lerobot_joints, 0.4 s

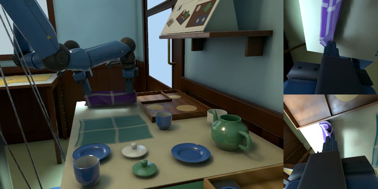R joints -32 20 81 14 -88 42, 498 108 849, 5 32 -95, -15 -93 -32, 2. L joints -39 -21 125 -23 -103 22, 303 141 849, 24 29 -93, -17 -93 -33, 2. Torso joints 701. Base. Camera 334 -937 1088, 20 95 -24, 98 -22 -3
{"right_j1.pos": -31.8, "right_j2.pos": 20.2, "right_j3.pos": 80.5, "right_j4.pos": 14.1, "right_j5.pos": -88.1, "right_j6.pos": 42.2, "right_grip.pos": 2, "left_j1.pos": -39.3, "left_j2.pos": -21.2, "left_j3.pos": 125.4, "left_j4.pos": -22.7, "left_j5.pos": -103.2, "left_j6.pos": 22.0, "left_grip.pos": 2, "t1.pos": 701.3, "forward.pos": 0.0, "left.pos": 0.0, "turn_left.pos": 0.0}

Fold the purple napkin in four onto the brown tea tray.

{"right_j1.pos": -23.5, "right_j2.pos": 11.6, "right_j3.pos": 81.5, "right_j4.pos": 20.9, "right_j5.pos": -79.7, "right_j6.pos": 31.9, "right_grip.pos": 0, "left_j1.pos": -49.8, "left_j2.pos": -9.3, "left_j3.pos": 105.1, "left_j4.pos": -21.3, "left_j5.pos": -110.0, "left_j6.pos": 34.7, "left_grip.pos": 6, "t1.pos": 701.3, "forward.pos": 0.0, "left.pos": 0.1, "turn_left.pos": 0.0}
